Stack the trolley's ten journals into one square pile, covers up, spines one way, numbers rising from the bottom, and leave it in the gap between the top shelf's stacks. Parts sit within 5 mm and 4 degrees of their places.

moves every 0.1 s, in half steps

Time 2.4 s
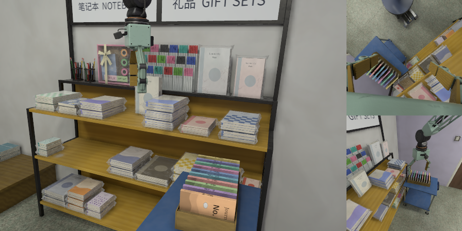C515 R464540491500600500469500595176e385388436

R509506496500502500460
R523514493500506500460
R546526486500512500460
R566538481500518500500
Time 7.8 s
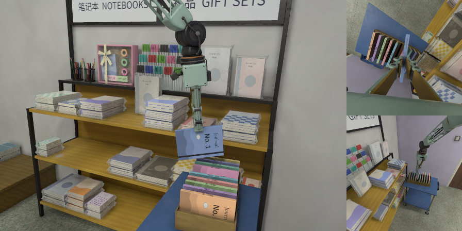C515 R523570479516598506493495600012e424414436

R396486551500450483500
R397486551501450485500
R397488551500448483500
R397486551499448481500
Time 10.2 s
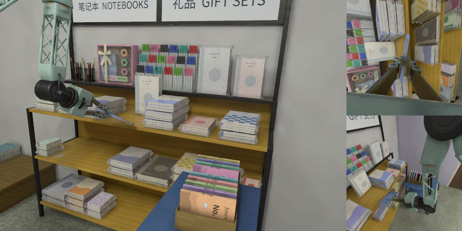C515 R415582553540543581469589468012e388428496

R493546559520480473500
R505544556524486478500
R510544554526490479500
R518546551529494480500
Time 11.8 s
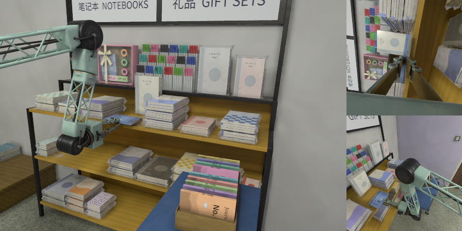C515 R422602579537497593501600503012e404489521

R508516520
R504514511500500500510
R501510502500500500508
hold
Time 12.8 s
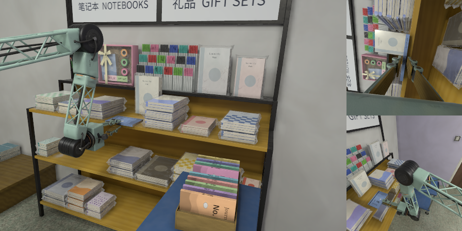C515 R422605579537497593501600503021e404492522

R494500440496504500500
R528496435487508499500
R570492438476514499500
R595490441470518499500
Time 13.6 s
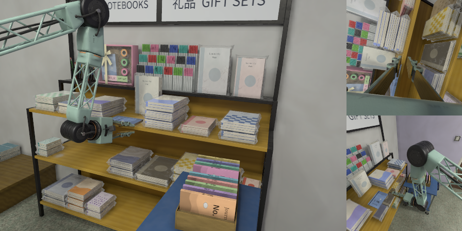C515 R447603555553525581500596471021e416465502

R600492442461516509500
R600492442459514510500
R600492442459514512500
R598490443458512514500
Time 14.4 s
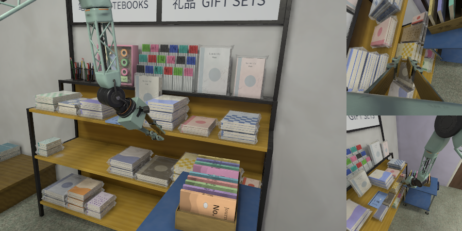C515 R488601531555567550481569430021e419430470

R597496441463506521500
R597496441464504523500
R597496441466502524500
R594498444470500522500
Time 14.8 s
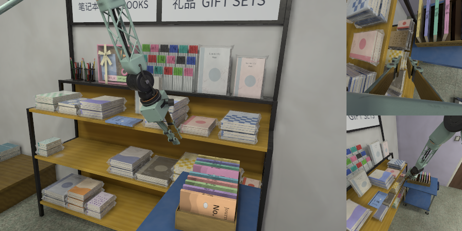C515 R508600519544584532471547417021e423427460

R592500445472498522500
R593502442475496525500
R603502430476496527500
R596504437477494528500
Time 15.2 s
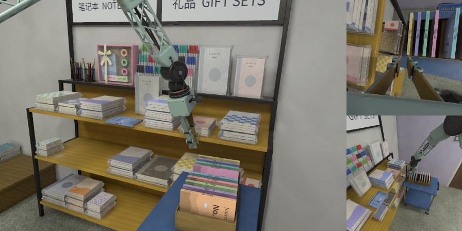C515 R528600507527595516467525409021e434435454

R590504444478492526500
R587506447482492524500
R576508453485494523500
R561506463488496518500
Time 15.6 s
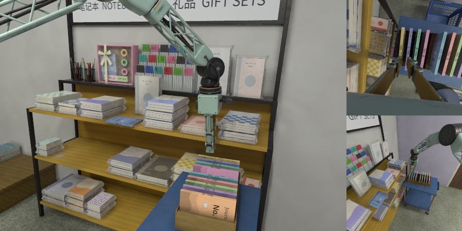C515 R545600496506600504469506405021e449454450

R542508475492496512500
R523506487496496506500
R509506496
R501506502499500498500
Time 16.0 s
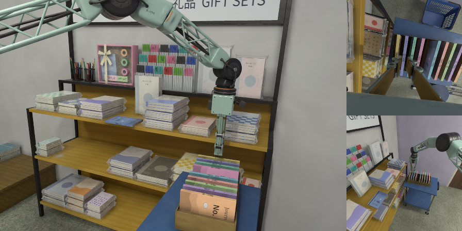C515 R551601492499600500471500404021e455464449

hold
R499500503
R499506503
R499516503
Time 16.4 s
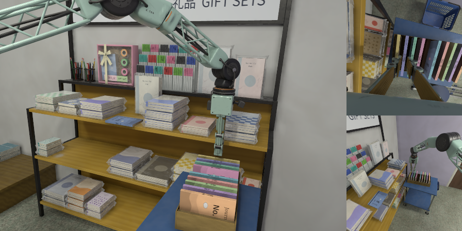C515 R551601492500600500471500404021e454464449

R500532500
R500546500
R500548500
R500540500
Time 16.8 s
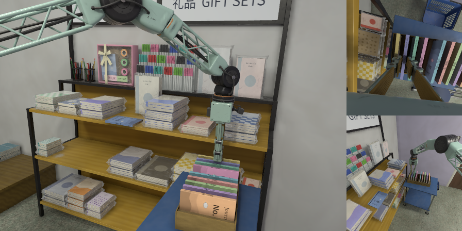C515 R551609492500600500471500404021e456469450

R500524500
hold
hold
hold
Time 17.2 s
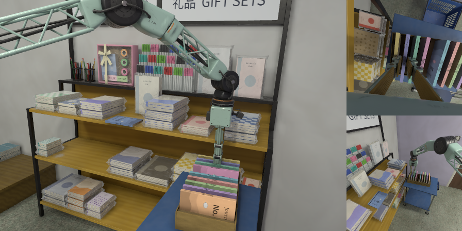C515 R551612492500600500471500404021e457470450

R500500500500500500479
hold
hold
hold
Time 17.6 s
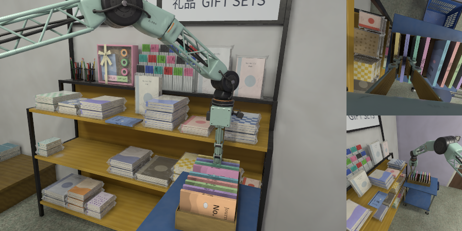C515 R551612492500600500471500404012e457470450

hold
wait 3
R500486500
R500470500
R500440500
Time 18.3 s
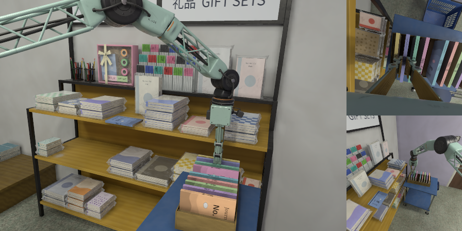C515 R551610492500600500471500404012e456469450

R500414500
R498394501
R496386501
R485388506500502500500
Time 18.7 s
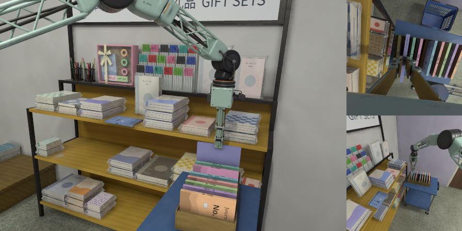C515 R551590492501600500471501404012e452457448

R466396513503502497500
R440418523505504490500
R420442531506504487500
R403468538508506486500
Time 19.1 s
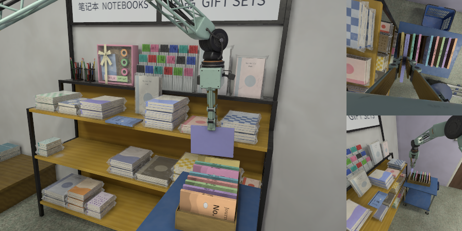C515 R540574496509600504469507405012e438436447

R396484541508506488500
R392494542511506489500
R392494542511506489500
R392494542512504491500
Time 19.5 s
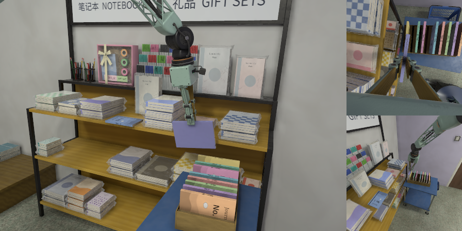C515 R519572505521597512466519408012e420417448

R392494542513504490500
R394496541514502492500
R394496541514502492500
R394498541514502492500
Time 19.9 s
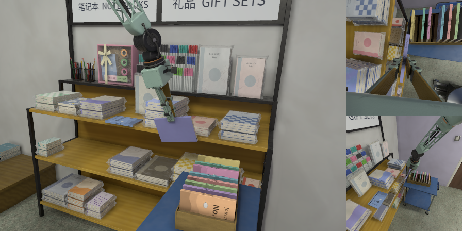C515 R496571514531592521466532411012e405406450

R394498541516502492500
R394498541517500493500
R394500541517500493500
R395502545519500493500
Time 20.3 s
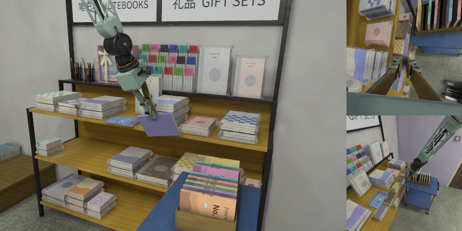C515 R475571522539586533469546417012e393399452

R388502554521500494500
R389504552524498495500
R391506551525494497500
R391508551526492496500
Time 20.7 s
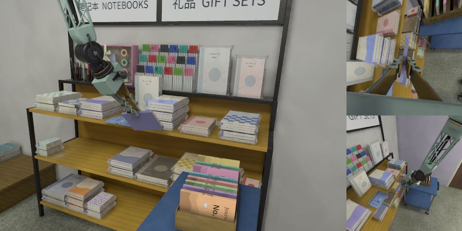C515 R453572532545576546473561426012e384398460

R393510550529490497500
R394514552532488498500
R396518553532486498500
R399522554534486500500
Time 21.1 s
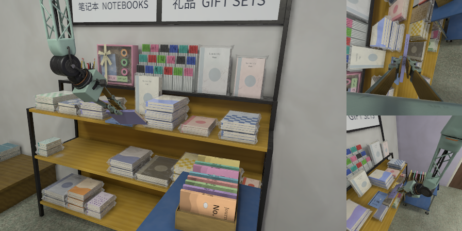C515 R431574542545563563480576438012e381404472

R403524555537484501500
R420530555539484500500
R443534552536486499500
R465536552535488497500
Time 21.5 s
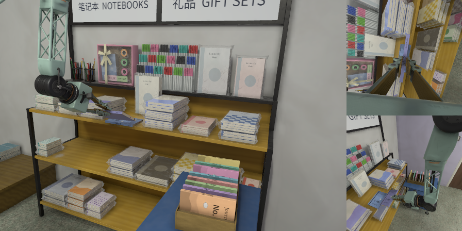C515 R415579552540545580485589457012e386423492

R481538550533490496500
R494538550532492494500
R507542551531494492500
R516544552533496491500
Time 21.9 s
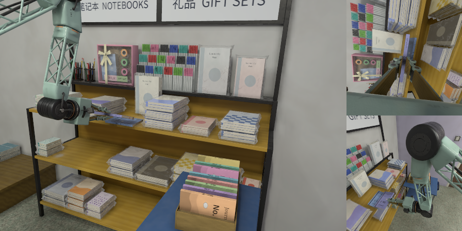C515 R413585561538529588490596473012e395448508

R523546553532496490500
R527548554532498490500
R530544550531500490500
R523536538522500491500
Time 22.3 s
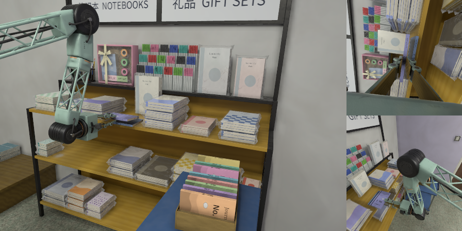C515 R418595573538503593499600497012e402477518

R515522522513500495500
R506510510
hold
hold
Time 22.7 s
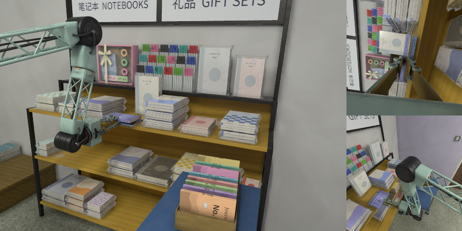C515 R420598576538497593501600502012e403485520

hold
R501506502
R502514506
R505516513504500499500
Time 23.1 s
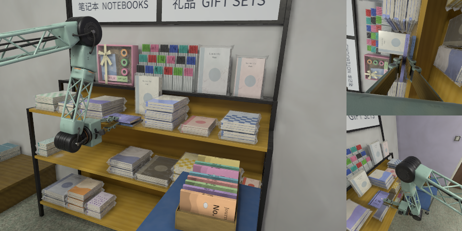C515 R421599576538498593501600502012e403486521

R507514519
R507508519
R507502517
R506500515
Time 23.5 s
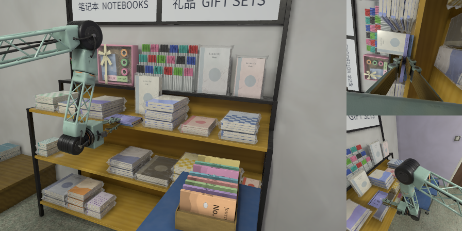C515 R422601580538496593501600503012e403489522

R504502511498500501510
R502504506500500500508
hold
hold
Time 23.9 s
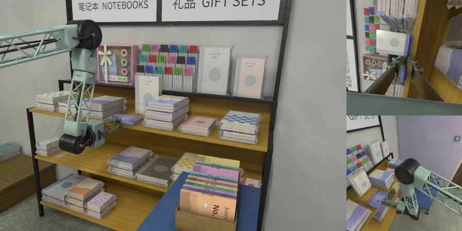C515 R423602581537497593501600503021e403489522

hold
hold
R496500489
R492500473
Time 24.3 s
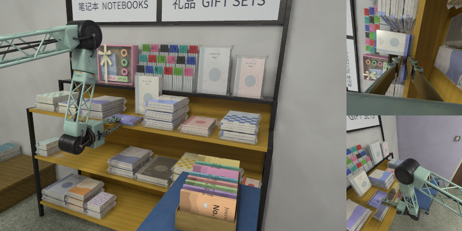C515 R422602580538497593501600503021e403489522

R486502452498500501500
R491500437496502500500
R518498424486508497500
R550496420477514496500
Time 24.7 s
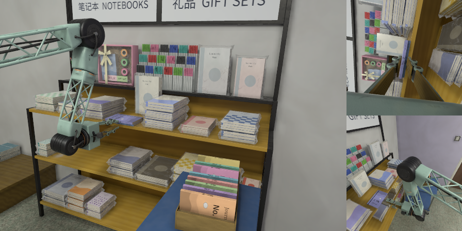C515 R423602567541503591502600496021e407487519

R572494416471516496500
R579494416465518499500
R581494415463518499500
R579496416462518502500
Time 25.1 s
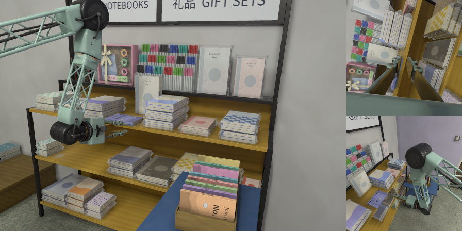C515 R438601550551522583502596473021e415471506

R582498412463518504500
R579496411463516504500
R579496411462516506500
R577498412461514509500
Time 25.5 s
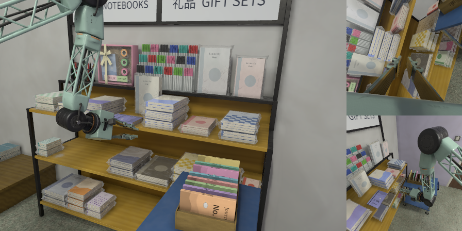C515 R454600532558541570497587452021e420452489

R577496412461514509500
R577498412461512511500
R575498413462512513500
R577496410463510515500
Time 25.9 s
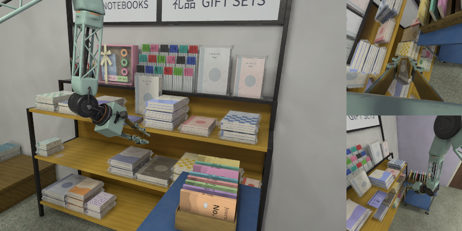C515 R470600514559559554488573433021e421434471

R577496410463510516500
R577496410466510518500
R573498411467508519500
R573498411467506519500
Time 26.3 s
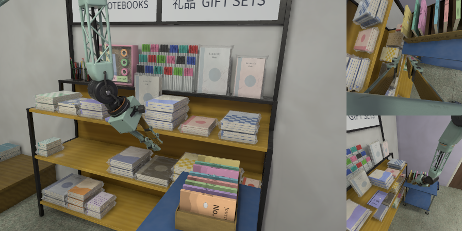C515 R485600496553576538478555420021e421421454

R575498411469506521500
R575500411472506522500
R575500411472504522500
R573500411475500523500
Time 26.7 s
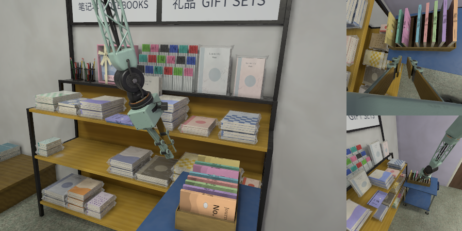C515 R500600478542588522470536412021e423416441

R573502411476498522500
R576502408479498523500
R576502408482498524500
R581500400484498525500
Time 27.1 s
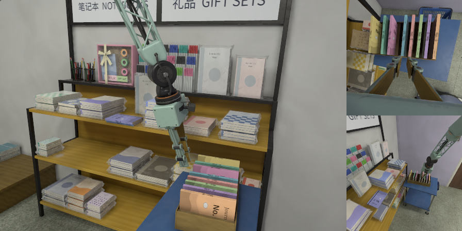C515 R515600459525596510467518407021e431419431

R574504404484496525500
R571504412486494525500
R567504418487494522500
R560506427491494521500
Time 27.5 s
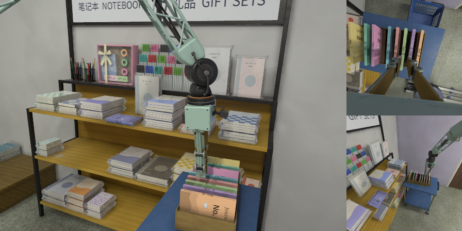C515 R529600441506600503470504405021e443429421

R544506447493496516500
R528506468495498508500
R513504489
hold
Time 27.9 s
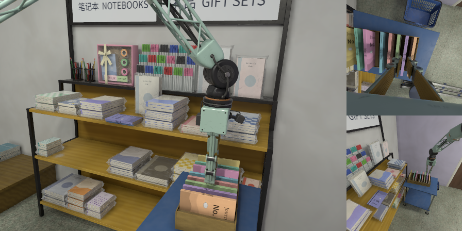C515 R534601435499600500471500404021e449437416

hold
hold
hold
hold
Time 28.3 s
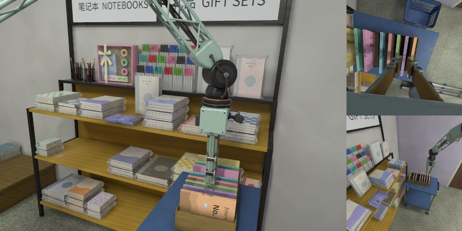C515 R534601435500600500471500404021e449436417

R498510501
R498522501
R500540500
R500550500
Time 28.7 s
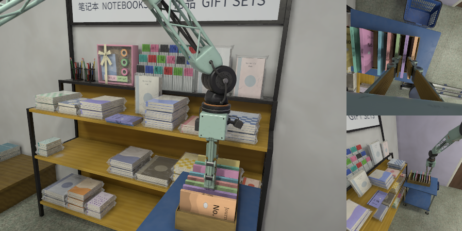C515 R534607435500600500471500404021e451439417

R500546500
R498532501
R500514500
hold
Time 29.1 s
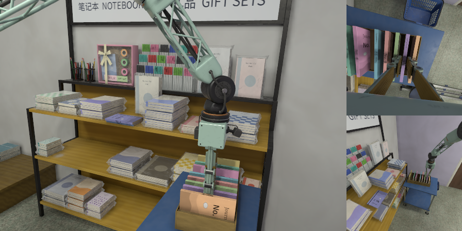C515 R534612435500600500471500404021e453443418

hold
R500500500500500500479
hold
hold
hold
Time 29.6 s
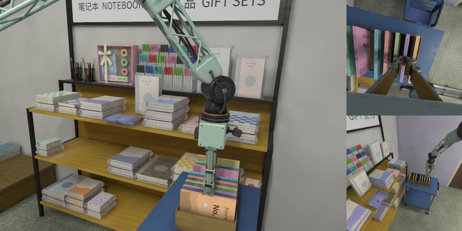C515 R534612435500600500471500404013e453443418

hold
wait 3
R500486500
R500470500
R500438500
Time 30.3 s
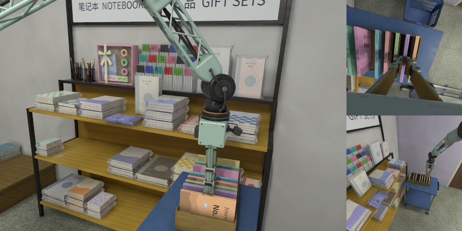C515 R534610435500600500471500404012e452442418

R500414500
R498394501
R499388503
R489388511500502500500
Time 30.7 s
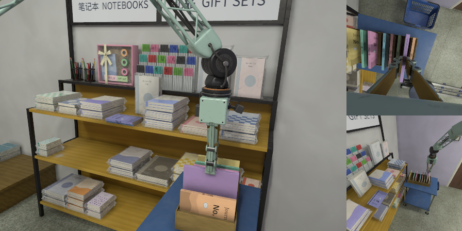C515 R533590435501600500471500404012e444430416

R473396524501502497500
R450416543502502493500
R431440559503502490500
R417468569505504490500
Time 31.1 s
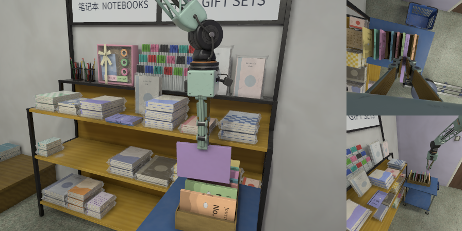C515 R524573443507600501469503405012e430414418

R412482571505504492500
R412490573505502492500
R412492573508502493500
R412494573508502493500
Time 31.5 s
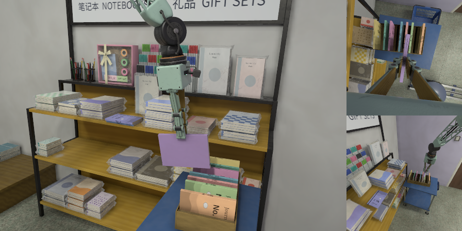C515 R506571458517598505468510406012e415403425

R412492571510502492500
R411492574510500494500
R411492574510500494500
R413492575510500494500
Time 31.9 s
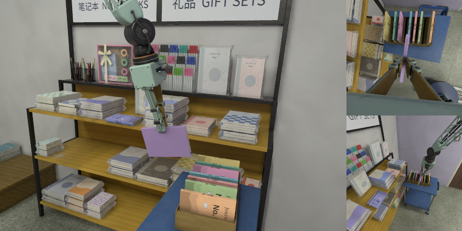C515 R488569473525596511468519407012e401396431

R412494573512500493500
R412492573513498495500
R412494573513498495500
R413494575513498495500
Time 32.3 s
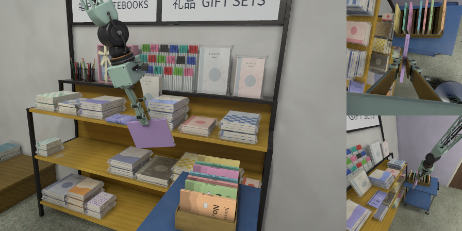C515 R470568488531593519470529409012e390391436

R414496577515498494500
R413498579517496493500
R409500587519498493500
R405500593519498493500
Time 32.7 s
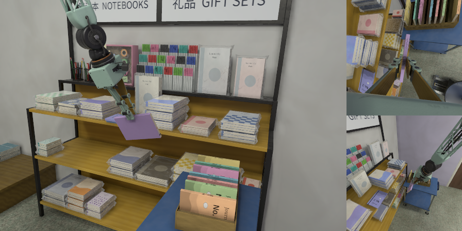C515 R453567503537588530473541413012e381388442

R412502588521496494500
R415504589526494496500
R418506592530492495500
R422508591533490496500
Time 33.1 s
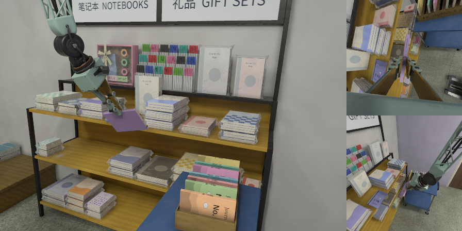C515 R436568521542579544478556420012e374390453

R424512592533490498500
R431518592538490498500
R435522592540490497500
R446524588542488497500
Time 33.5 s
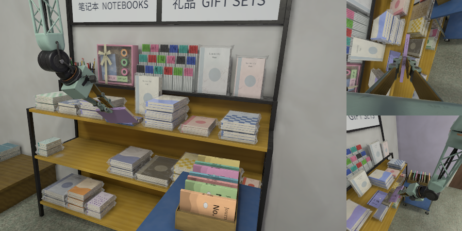C515 R421571539542564564484575436012e375400470

R455526582540490499500
R466528573539490500500
R474528566539492500500
R486532557538492498500
